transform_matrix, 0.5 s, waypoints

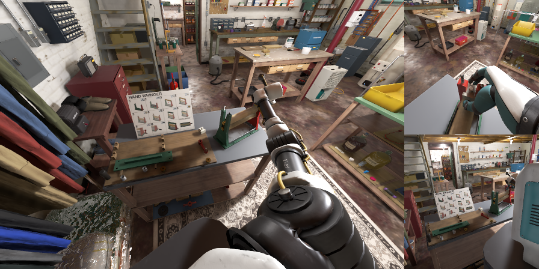R 481 -789 207, 53 -1 -85, -3 -100 -1, 45, tips 14 17 124, 23 77 125, 6 77 125, -10 40 59, -21 39 54. Base. Head -35 43. Camera 74 -60 674, 57 -41 -71, -57 -82 1
matrix: 0.846 -0.030 0.533 0.481 -0.029 -1.000 -0.010 -0.789 0.533 -0.007 -0.846 0.207; gripper: 0.045; thumb: 0.014 0.017 0.124; index: 0.023 0.077 0.125; middle: 0.006 0.077 0.125; ring: -0.010 0.040 0.059; little: -0.021 0.039 0.054
base: 0.000 0.000 0.000
head: -0.607 0.758

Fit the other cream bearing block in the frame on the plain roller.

matrix: 0.846 -0.030 0.532 0.480 -0.028 -1.000 -0.011 -0.789 0.532 -0.006 -0.847 0.250; gripper: 0.046; thumb: 0.014 0.016 0.124; index: 0.024 0.077 0.125; middle: 0.006 0.078 0.125; ring: -0.010 0.040 0.064; little: -0.021 0.039 0.057
head: -0.606 0.759
